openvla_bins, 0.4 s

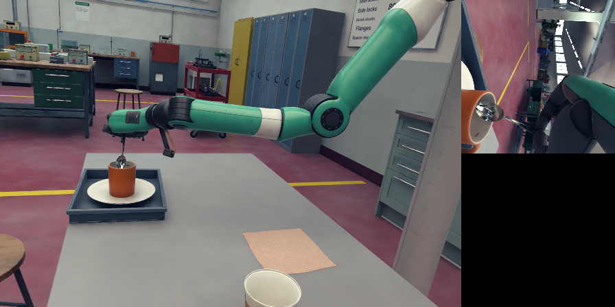R -324 -61 999, -36 18 91, -93 -17 -33, 0, tips 24 45 134, 28 65 135, 9 55 84. Camera 457, 10 -95 -29

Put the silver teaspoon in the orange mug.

124 164 139 128 128 128 1 128 128 128 128 128 128 128 128 128
